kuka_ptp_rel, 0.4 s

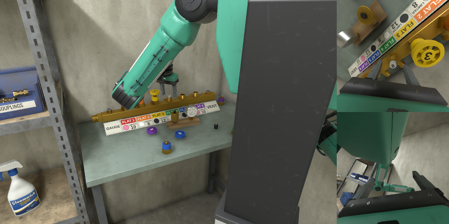R joints -39 1 -19 121 116 -88 50, 158 25 331, -13 79 60, 90 -16 41, 110. L joints -9 40 17 100 42 -89 -7, 446 568 129, 19 0 -98, 0 100 0, 60. Torso joints 882. Base. Camera -581 -15 609, 77 45 -45, 49 -87 -2

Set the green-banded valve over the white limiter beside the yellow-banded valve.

L: PTP_REL {A1 2.55, A2 -2.29, A3 -2.81, A4 7.91, A5 -3.25, A6 -10.36, A7 14.37}
